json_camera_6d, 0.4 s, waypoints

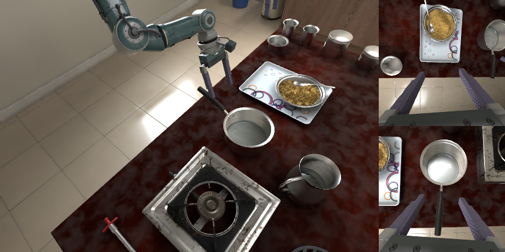R 111 -135 763, 31 76 58, -73 58 -36, 80. L 309 -444 819, 11 76 64, -56 58 -59, 80. Camera 730, -6 -59 -81
{"right": {"position": [0.111, -0.135, 0.763], "rotation": [0.609, 0.307, -0.732, -0.730, 0.578, -0.365], "gripper": 0.080}, "left": {"position": [0.309, -0.444, 0.819], "rotation": [0.819, 0.297, -0.491, -0.563, 0.582, -0.586], "gripper": 0.080}}

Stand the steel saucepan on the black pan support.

{"right": {"position": [0.113, -0.112, 0.796], "rotation": [0.609, 0.307, -0.731, -0.730, 0.578, -0.365], "gripper": 0.080}, "left": {"position": [0.312, -0.421, 0.851], "rotation": [0.819, 0.297, -0.491, -0.563, 0.582, -0.587], "gripper": 0.080}}
